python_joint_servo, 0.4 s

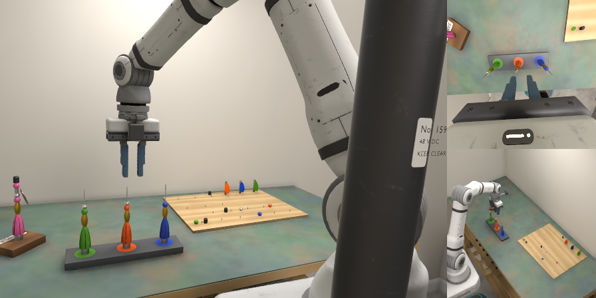R joints -33 22 102 0 56 28, 489 279 204, 0 0 -100, 9 -100 0, 22. Torso joints 496. Base. Camera -245 342 376, 92 -36 -15, -35 -93 6
arm.servo_j([-0.577, 0.382, 1.785, -0.004, 0.973, 0.492])
arm.gripper.move(0.022)
torso.move(0.496)
base.move(0.000, 0.000, 0.000)

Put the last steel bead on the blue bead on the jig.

arm.servo_j([-0.390, 0.414, 1.806, -0.005, 0.923, 0.306])
